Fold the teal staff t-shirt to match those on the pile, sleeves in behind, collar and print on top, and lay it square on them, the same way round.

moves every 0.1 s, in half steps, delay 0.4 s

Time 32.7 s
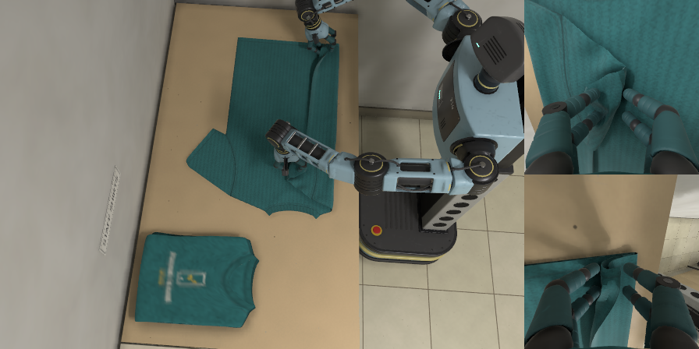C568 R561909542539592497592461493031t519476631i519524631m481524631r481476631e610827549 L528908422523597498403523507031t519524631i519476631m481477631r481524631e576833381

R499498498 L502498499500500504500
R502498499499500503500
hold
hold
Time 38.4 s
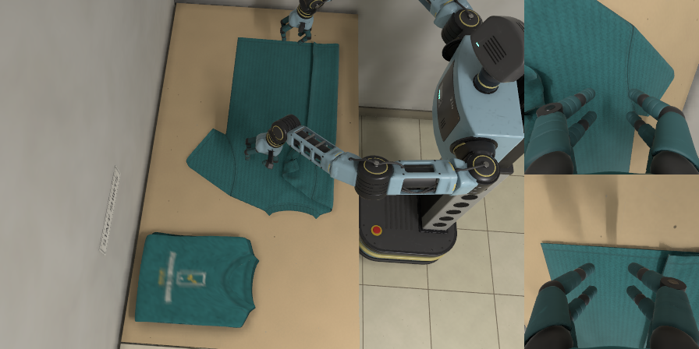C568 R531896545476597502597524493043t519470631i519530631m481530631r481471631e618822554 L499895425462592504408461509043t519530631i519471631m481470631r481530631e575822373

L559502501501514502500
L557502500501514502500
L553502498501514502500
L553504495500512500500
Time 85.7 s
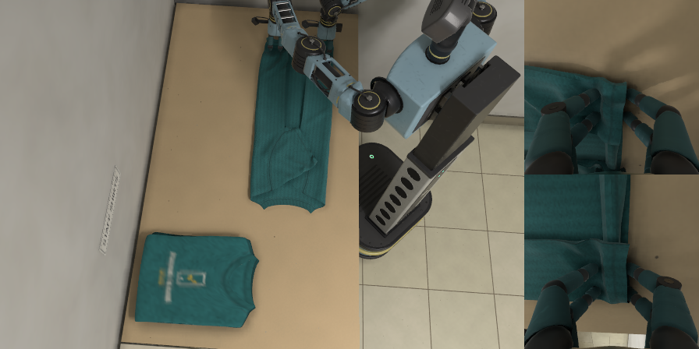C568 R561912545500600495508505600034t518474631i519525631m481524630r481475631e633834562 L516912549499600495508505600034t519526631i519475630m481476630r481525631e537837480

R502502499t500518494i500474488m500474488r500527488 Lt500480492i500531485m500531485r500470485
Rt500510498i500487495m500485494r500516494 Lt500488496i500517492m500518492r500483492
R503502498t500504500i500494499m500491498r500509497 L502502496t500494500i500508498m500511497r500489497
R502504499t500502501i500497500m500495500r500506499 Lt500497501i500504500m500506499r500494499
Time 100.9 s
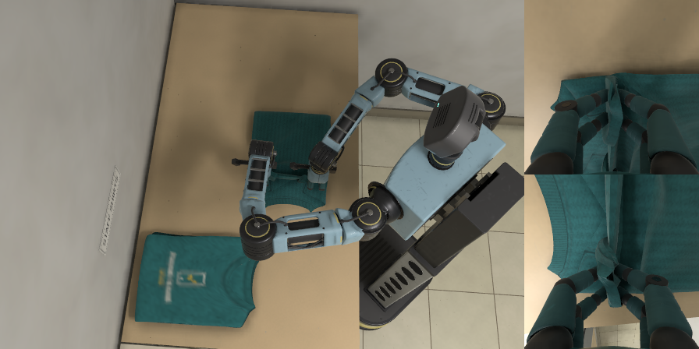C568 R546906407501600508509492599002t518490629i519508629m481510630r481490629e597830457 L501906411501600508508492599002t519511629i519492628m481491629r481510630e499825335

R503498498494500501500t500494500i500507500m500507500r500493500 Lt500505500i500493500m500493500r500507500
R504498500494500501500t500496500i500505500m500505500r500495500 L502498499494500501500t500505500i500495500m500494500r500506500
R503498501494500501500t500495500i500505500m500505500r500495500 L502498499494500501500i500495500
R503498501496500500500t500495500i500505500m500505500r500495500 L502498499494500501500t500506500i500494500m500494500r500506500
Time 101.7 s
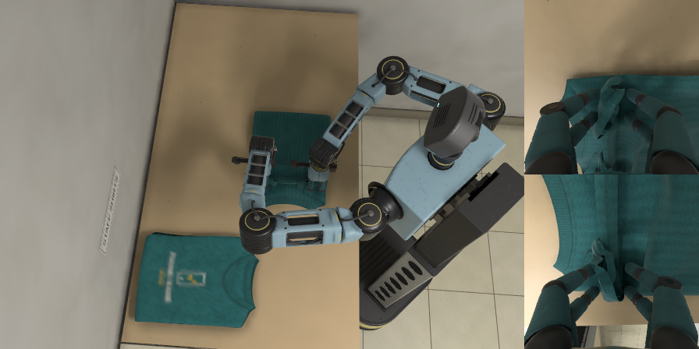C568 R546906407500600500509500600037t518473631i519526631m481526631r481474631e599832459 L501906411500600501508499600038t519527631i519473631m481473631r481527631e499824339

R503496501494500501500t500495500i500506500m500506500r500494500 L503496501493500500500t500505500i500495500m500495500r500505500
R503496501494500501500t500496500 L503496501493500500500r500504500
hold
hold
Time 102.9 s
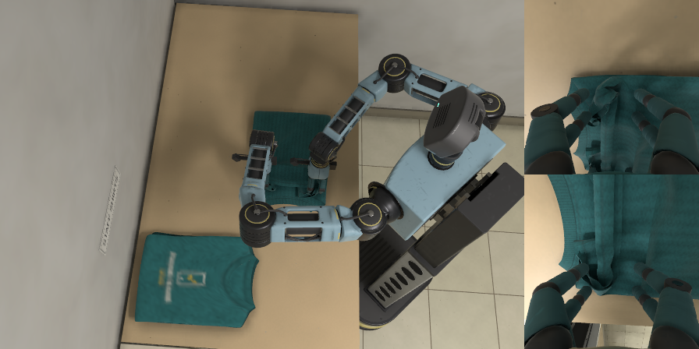C568 R546905407499600493509507599059t518462631i519537631m481537631r481463631e600833462 L501905411500600493508507599059t519538631i519463631m481463631r481538631e498823343

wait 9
R502498499497500499500 L503498498498500501500
R501498497493500500500 L502498496494500501500
R501498497491500501500 L504498495491500501500
R501498497489500502500 L505498497489500502500
R500498496489500502500 L507498496489500502500
R499498494487500501500 L506498494487500501500
R497498492487500501500 L505498492487500501500
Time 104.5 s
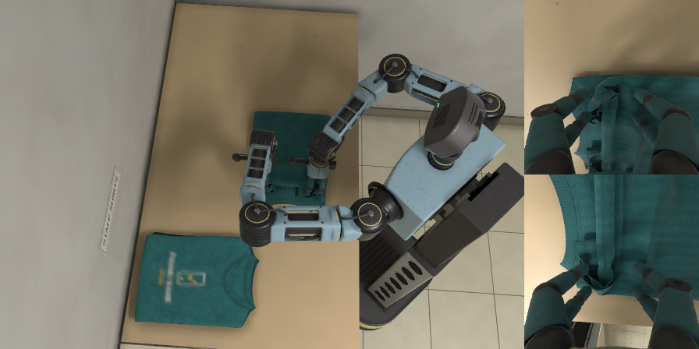C568 R546905406500600491509509599059t518462631i519537631m481537631r481463631e601833462 L501905410499600491508509599059t519538631i519463631m481463631r481538631e498823343

R497498492487500501500 L504498491487500501500
R499498491487500501500 L505498490487500501500
R500498488487502501500 L504496488487500501500
R499498487488500503500 L506496487489500502500
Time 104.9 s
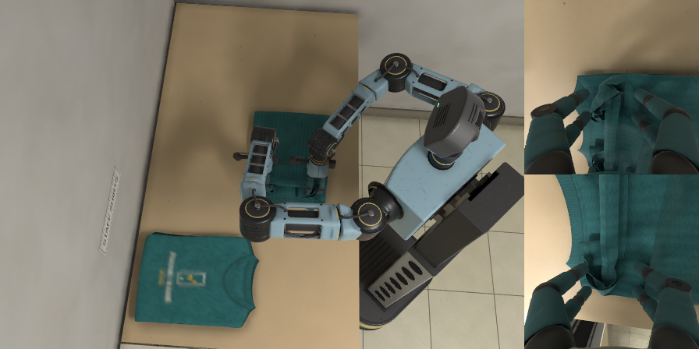C568 R545905405499599484508516598059t518462631i519537631m481538631r481463631e602835464 L502905409499599484508516598059t519538631i519463631m481463631r481538631e498823346

R499498484489500502500 L505496485489500502500
R498496482491500501500 L504498481491500501500
R497496480491500501500 L505498478491500501500
R498498478491500501500 L504498476491500501500
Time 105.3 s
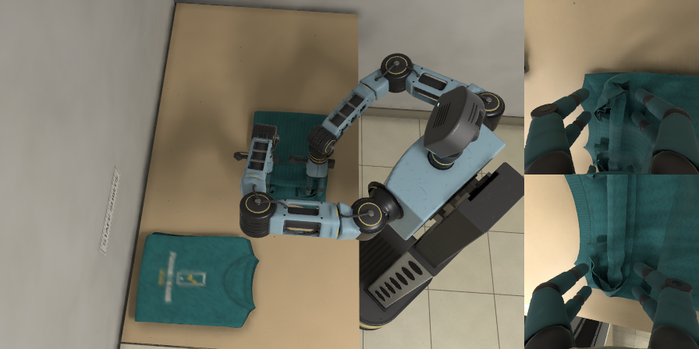C568 R544905403498597476509524597059t518462631i519538631m481538631r481463631e603837465 L502905407498597476508524597059t519538631i519463631m481463631r481538631e498823349

R497498476491500501500 L504496476491500501500
R499498475491500501500 L504496476491500501500
R499496475491500501500 L503496475489500502500
R497498473491500501500 L502498473491500501500
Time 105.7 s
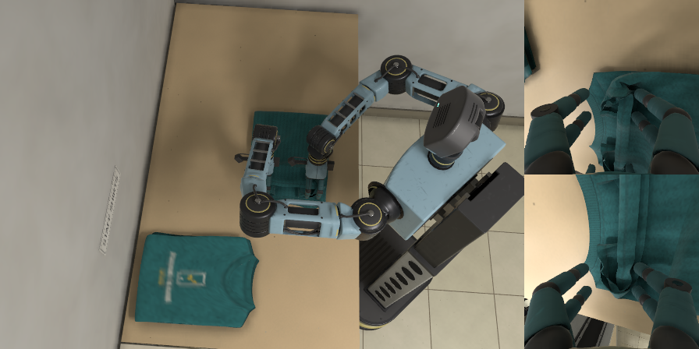C568 R544904400498595470508530595059t518462631i519538631m481538631r481463631e603838464 L502904403497596471508529595059t519538631i519463631m481463631r481538631e498823349

R497498473492500503500 L502498473493500500500
R499500472 L503500470496500500500
R500500469 L501500468
R501500468 L501500468
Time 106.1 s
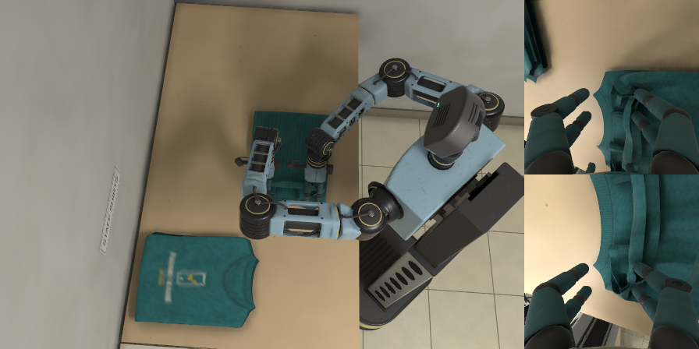C568 R543904396498594465508535593059t518462631i519538631m481538631r481463631e603840463 L503904399497594465508535593059t519538631i519463631m481463631r481538631e498822348

R501500468 L500500469
R500500469 L500502469
R500502469 L500502469
R499502472 L499500472
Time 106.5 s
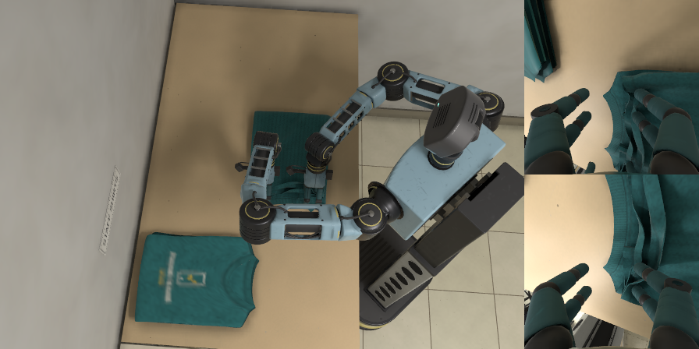C568 R542904390497593463508537592059t518462631i519538631m481538631r481463631e602841461 L502904394497593463507537593059t519538631i519463631m481463631r481538631e498823344

R501500476 L500500477
R502498480 L502498480
R502496485 L501498483
R501492487 L500490486500500500500
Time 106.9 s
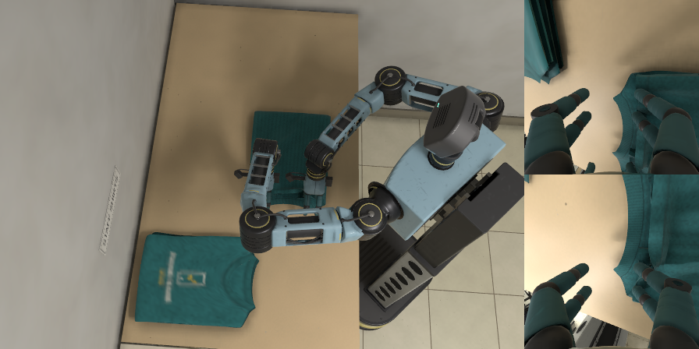C568 R542904385497593463508537592059t518462631i519538631m481538631r481463631e599842457 L502905388497593463508537593059t519538631i519463631m481463631r481538631e499823339

R501484487502500499500 L501484487
R503476489 L503476489503500501500
R504470491503500501500 L504470491
R502468492503500501500 L502466492
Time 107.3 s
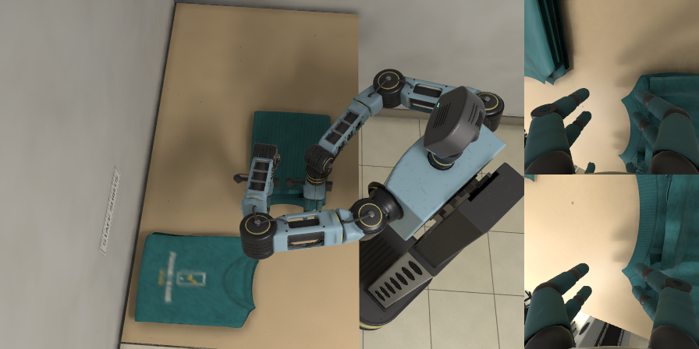C568 R541904381497593463508537592059t518462631i519538631m481538631r481463631e598842454 L501904384497593463508537593059t519538631i519463631m481463631r481538631e499823335

R503466493503500501500 L501464494502500499500e504486488
R501466494 L501464494
R502466496 L502466496
R502468496502500499500 L502470496
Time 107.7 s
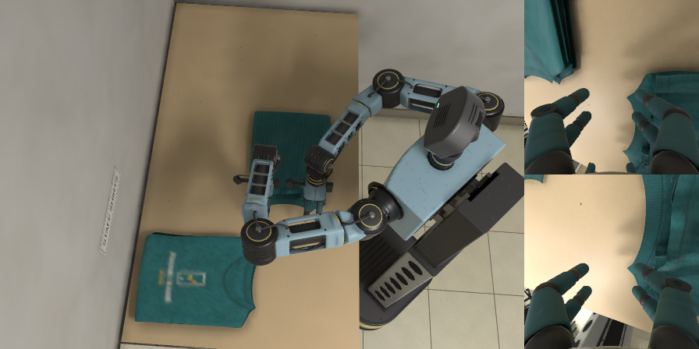C568 R541900379497593464508536593059t518462631i519538631m481538631r481463631e597840453 L501900383496593465508536593059t519538631i519463631m481463631r481538631e500822331

R503472498 L503472498500500500500
R502480499 L503480498
hold
L502496499500500500500
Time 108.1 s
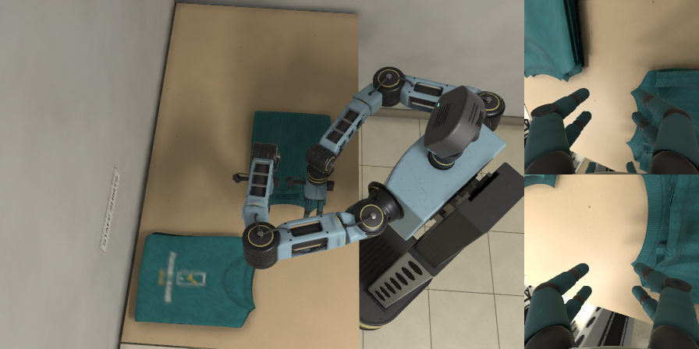C568 R541894379497594465508535593059t518462631i519538631m481538631r481463631e596837453 L501894382497594465508535593059t519538631i519463631m481463631r481538631e501820328

hold
hold
hold
L504498502
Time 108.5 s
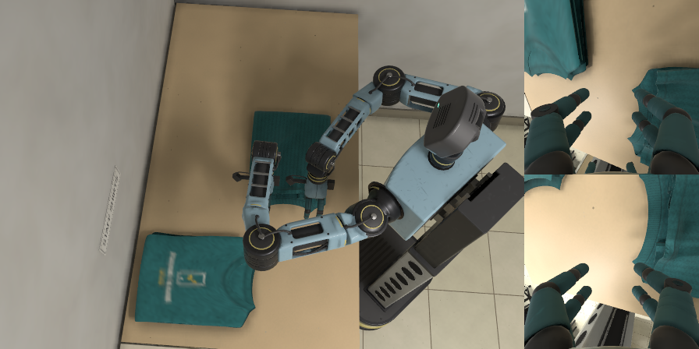C568 R541891378497594466508535593059t518462631i519538631m481538631r481463631e595835453 L501891381497594466508534594059t519538631i519463631m481463631r481538631e501819327

R504498502 L505498504 B500500502
R505498504501502502500 L504500507500502500500 B500500504
R506500506 L505500508 B501501505
R507500507500504500500 L506498510500504500500 B501501506
R506500510500504500500 L507498515 B501501507
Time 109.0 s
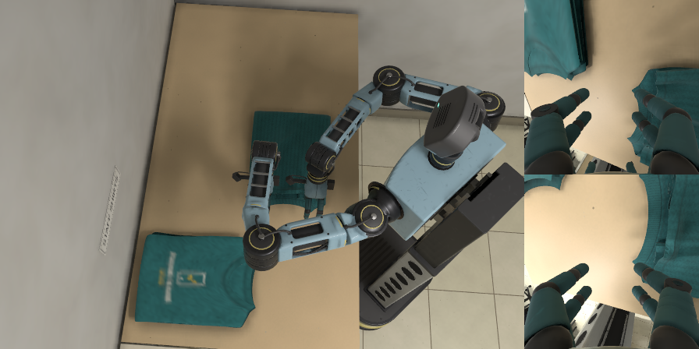C568 R541891378497594466508535593059t518462631i519538631m481538631r481463631e595835453 L501891382497594466508534594059t519538631i519463631m481463631r481538631e501819327

R507498512500504500500 L508498516501504502500 B501501508
R508498514500504500500 L510498520501504502500 B501501510
R508498514500506500500 L508498521500506500500 B502501511
R510498515500506500500 L510498524500506500500 B502501512
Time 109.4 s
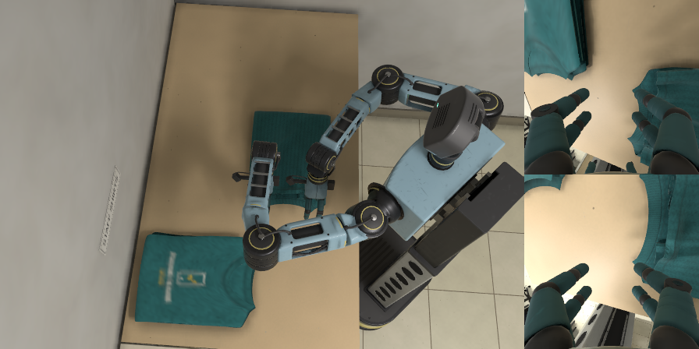C568 R541891378497594466508534594059t518462631i519538631m481538631r481463631e594835453 L501891381497594466508534594059t519538631i519463631m481463631r481538631e501819327

R509500518500506500500 L510500527500506500500 B502502513
R510500520500506500500 L512500530500508500500 B502502515
R510500520500508500500 L512498530500508500500 B502502516
R511498521500508500500 L513498532500508500500 B502502516
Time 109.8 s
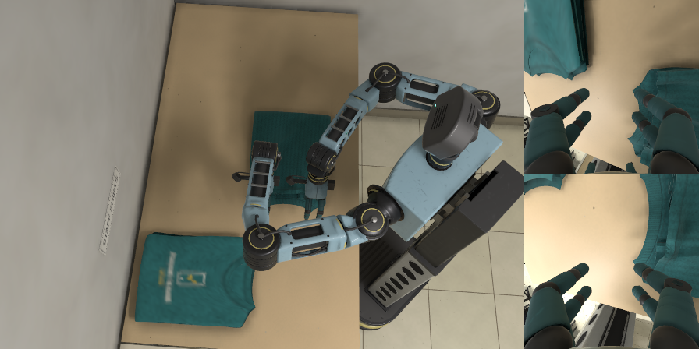C568 R541891378497594466508535593059t518462631i519538631m481538631r481463631e593835455 L501891381497594466508535594059t519538631i519463631m481463631r481538631e501819327

R513498525500508500500 L514498534501508502500 B502502517
R513498525500508500500 L514498538503510501500 B502502519
R514500527500510500500 L515498540503510501500 B502502520
R514500527500510500500 L515498540500510500500 B503502520
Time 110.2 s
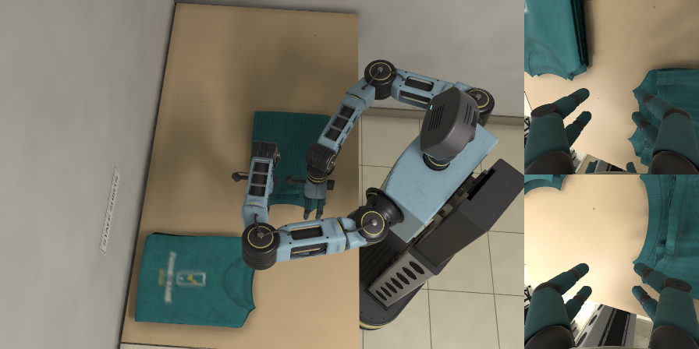C568 R541891378497594466508535593059t518462631i519538631m481538631r481463631e589834457 L501891381497594465508535593059t519538631i519463631m481463631r481538631e500818327

R515500528502510499500 L517498542500510500500e495490545 B503502520
R515500528502510499500 L516500544500510500500 B503502521
R516498530500510500500 L516498544500510500500 B503503523
R516498530500512500500 L517498546500512500500 B503503523
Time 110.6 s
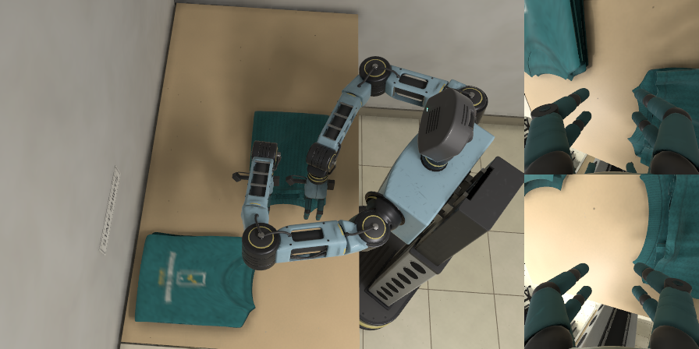C568 R541891378497594465508535593059t518462631i519538631m481538631r481463631e586834460 L501891381497594466508534594059t519538631i519463631m481463631r481538631e500818327

R515500531500512500500 L517498546502512499500 B503503523
R515500531500512500500 L518500548503512501500 B503503524
R516498533500512500500 L519498549501512502500 B503503524
R517498532500512500500 L519498549501512502500 B503502524
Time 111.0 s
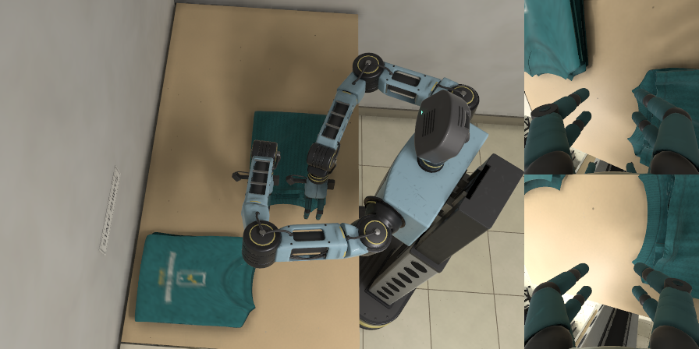C568 R541891378497594466508535593059t518462631i519538631m481538631r481463631e581834463 L501891382497594465508535593059t519538631i519463631m481463631r481538631e500817328

R518500533502512499500 L518498552500512500500 B503502525
R517500534502512499500 L518500552500512500500 B503503525
R517500534500512500500 L519500549500512500500 B503503525
R516500533500512500500 L519500549502512499500 B503503525
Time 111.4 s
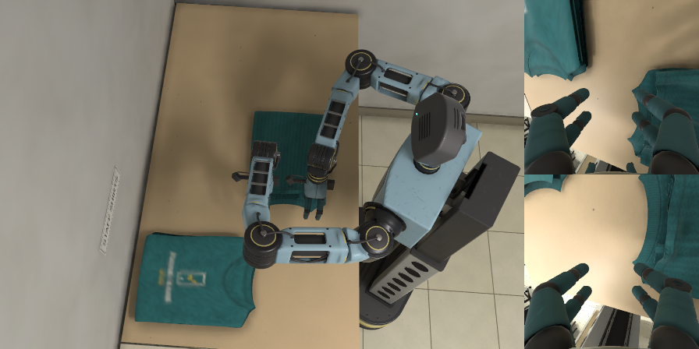C568 R541891378496594466509535593059t518462631i519538631m481538631r481463631e576833466 L501891382497594466508534594059t519538631i519463631m481463631r481538631e501817327

R517500534500512500500 L519498549503512501500 B503503525
R517500534501512497500 L519498549501512502500 B503503525
R517500532501512497500 L519498549501512502500 B503503524
R517498532500512500500 L519498549500512500500 B504503524
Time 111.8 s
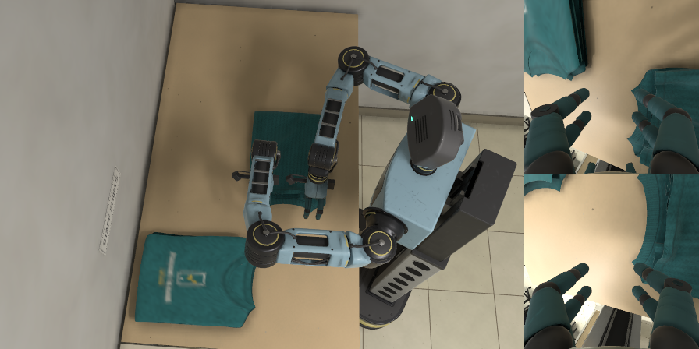C568 R541891379496594466509535593059t518462631i519538631m481538631r481463631e570833468 L501891382497594465508535593059t519538631i519463631m481463631r481538631e502817328

R516498533500510500500 L518498548500512500500 B504503524
R515500531500510500500 L517500546500512500500 B503502524
R516500530500512500500 L517500546500512500500 B502502523
R518500529500512500500 L519498545501512502500 B503503522
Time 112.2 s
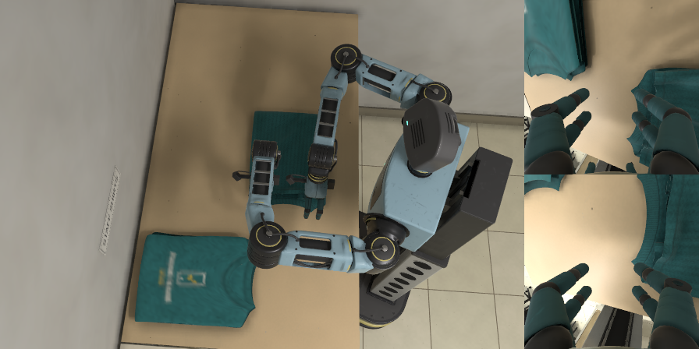C568 R541891379497594466509534593059t518462631i519538631m481538631r481463631e565833470 L501891382497594466508534594059t519538631i519463631m481463631r481538631e504818328

R515498528500510500500 L518498543503512501500 B503503521
R512500528502510499500 L515500543503510501500 B503502521
R511500526502510499500 L514500541502510499500 B502502521
R514500527502510499500 L515498540500510500500 B502502520
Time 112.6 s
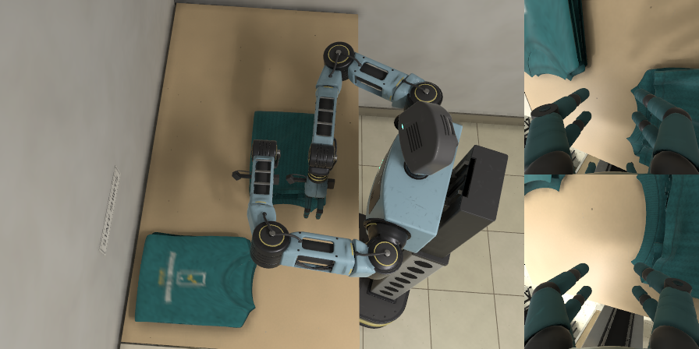C568 R541891379496594465509535593059t518462631i519538631m481538631r481463631e560832472 L501891382497594465508535593059t519538631i519463631m481463631r481538631e506818328

R513500525500508500500 L516498537500510500500 B503502518
R512500523500508500500 L515498535501510502500 B503502517
R511500521500508500500 L511500533501508502500 B502502517
R512500519500508500500 L510500531500508500500 B502502516
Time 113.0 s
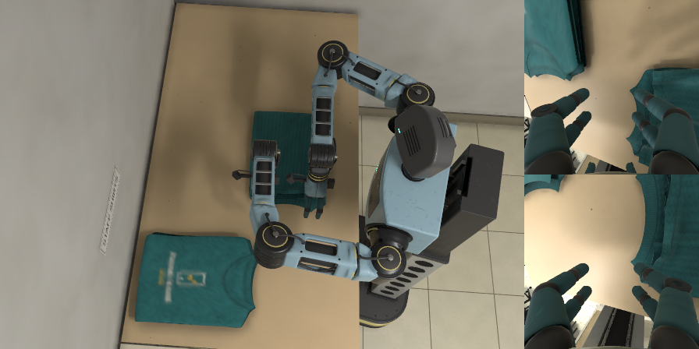C568 R541891379497594466509535593059t518462631i519538631m481538631r481463631e556832473 L501891383497594466509534594059t519538631i519463631m481463631r481538631e508819328

R512498519500508500500 L512498528500506500500 B502502514
R511500517500506500500 L511498526500506500500 B502502513
R508500516502506499500 L510500524501506502500 B501501513
R508500514502506499500 L509500522501506502500 B501501511
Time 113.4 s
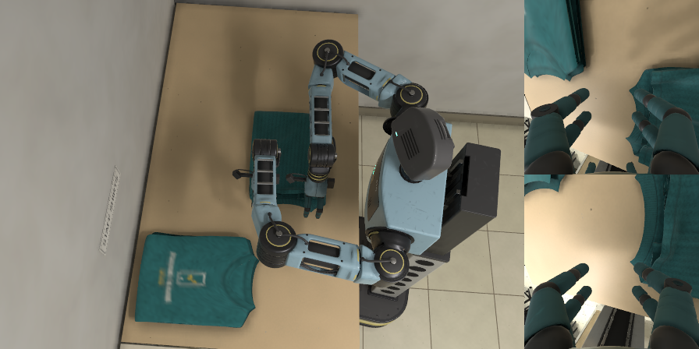C568 R541891380497594465509535593059t518462631i519538631m481538631r481463631e552832474 L501891383496594466509534593059t519538631i519463631m481463631r481538631e510820328

R507498512 L509500518500506500500 B501501510
R506498510500504500500 L508498516 B501501509
R505500508 L506500513502504499500 B501501507
R504500507500504500500 L505498511 B501501506
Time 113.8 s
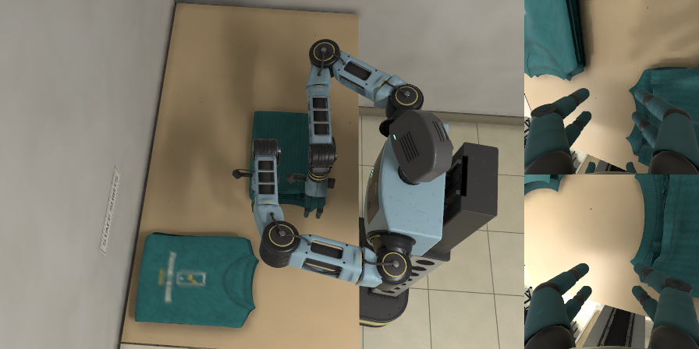C568 R541891380497594466510535593059t518462631i519538631m481538631r481463631e550832474 L501891383496594466509535593059t519538631i519463631m481463631r481538631e512820329

R505500504 L505498508 B501501505
R504500502 L504498507500502500500 B501500503
R504500502 B500500502
hold
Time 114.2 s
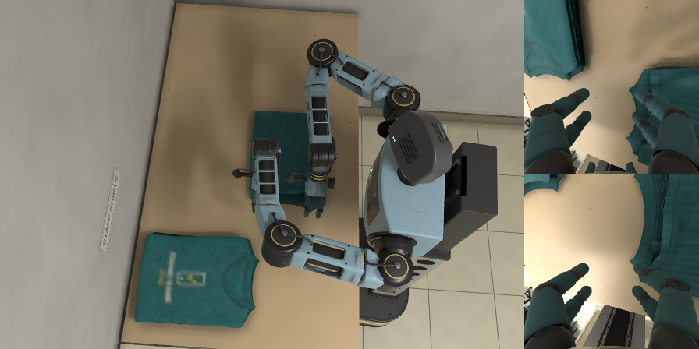C568 R541891380497594466510535593059t518462631i519538631m481538631r481463631e548832474 L501891384497594466509534593059t519538631i519463631m481463631r481538631e513821329

hold
hold
hold
R502496511503500501500i500501500r500499500 L501496490i500499500m500499500
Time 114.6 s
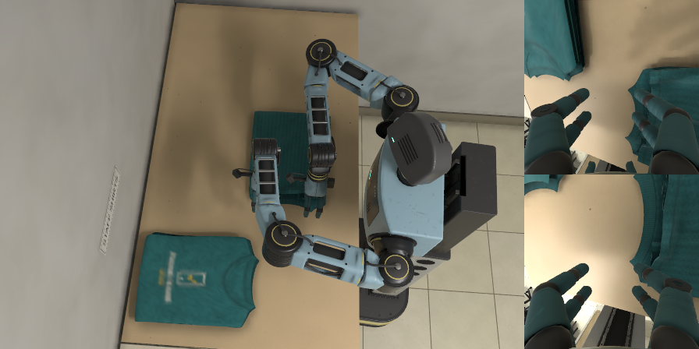C568 R541891380497594466510535593059t518462631i519538631m481538631r481463631e548832474 L501891384497594466509534593059t519538631i519463631m481463631r481538631e513821329

R505494523504500500500t500499500m500501500 L502494480503500501500t500501500r500501500
R506492532506498499500 L504492472504498500500
R504492537507498500500i500501500r500499500 L505490471506498499500i500499500m500499500
R501490539507498500500 L504490469506498499500
R500490542509500499500t500499500i500501500m500501500r500499500 L506490468506498499500t500501500i500499500m500499500r500501500
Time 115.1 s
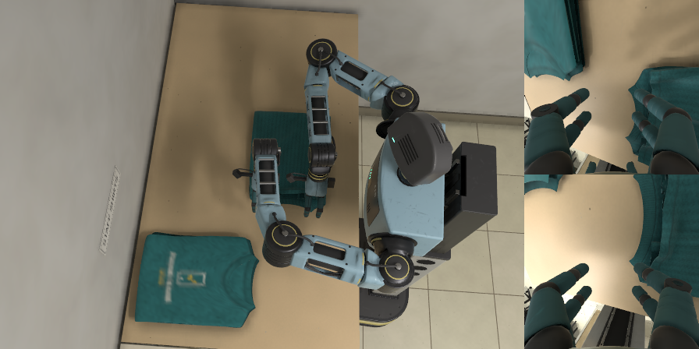C568 R541891380497594466510534593059t518462631i519538631m481538631r481462631e548832475 L501891384497594466509534593059t519538631i519462631m481462631r481538631e513821329

R498490546509500499500 L509490466506498499500i500499500m500499500
R496492547511498498500i500501500m500501500r500499500 L514490465506498499500r500501500
R494492546512498500500i500501500m500501500r500499500 L518492468507500500500i500499500m500499500r500501500
R492492547512498500500 L520492471507500500500m500499500
